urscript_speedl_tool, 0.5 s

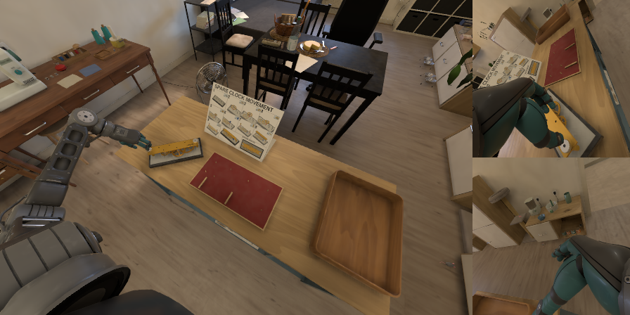R 503 493 -317, 26 57 78, 83 29 -49, 96, tips 15 -12 123, 21 106 124, 4 106 125, -13 107 122. L -454 615 432, 1 98 19, -100 0 4, 46, tips 15 -16 125, 24 -78 125, 6 -78 125, -10 -40 66. Base. Head 36 59. Camera 786, 0 85 52, 100 0 0

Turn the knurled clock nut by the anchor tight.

speedl(in_tool([0.000, 0.000, 0.000, 0.00, 0.00, 0.00]), a=5) # right
rq_move(0) # right
set_thumb([0.000, 0.000, 0.000]) # right
set_index([0.000, 0.000, 0.000]) # right
set_middle([0.000, 0.000, 0.000]) # right
set_ring([0.000, 0.000, 0.000]) # right
speedl(in_tool([0.032, -0.015, -0.010, -0.02, -0.08, 0.00]), a=5) # left
rq_move(132) # left
set_thumb([0.000, 0.000, 0.000]) # left
set_index([0.000, 0.000, 0.000]) # left
set_middle([0.000, 0.000, 0.000]) # left
set_ring([0.000, 0.000, 0.000]) # left
set_base([0.000, 0.000, 0.000])
set_head([0.00, 0.00])
